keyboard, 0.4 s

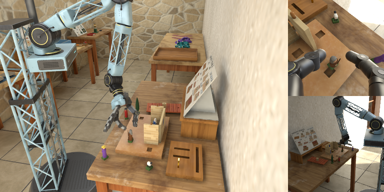R -91 654 967, 34 68 -65, -87 -5 -50, 40, tips 0 -33 176, 30 124 157, 0 30 178, -30 125 157. Camera 789, -1 45 90, 100 2 0

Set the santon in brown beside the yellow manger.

> d1 f42 q2 x1
